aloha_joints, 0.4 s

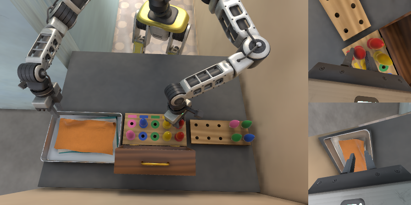R joints 69 20 -50 49 -126 80 -91, 660 -215 889, 31 10 -95, -89 -31 -32, 28. L joints 83 44 -97 90 -111 86 -63, 509 283 860, 12 29 -95, 93 -37 0, 33. Torso joints 393. Base. Camera 730 227 1561, -35 -11 -93, -35 94 2
[1.456, 0.764, -1.695, 1.564, -1.942, 1.506, -1.103, 0.30, 1.196, 0.357, -0.874, 0.853, -2.206, 1.391, -1.588, 0.26, 0.393, 0.000, 0.000, 0.000]

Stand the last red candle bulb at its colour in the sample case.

[1.453, 0.758, -1.713, 1.556, -1.943, 1.486, -1.097, 0.28, 1.199, 0.358, -0.874, 0.856, -2.205, 1.396, -1.586, 0.26, 0.391, 0.000, 0.000, 0.000]
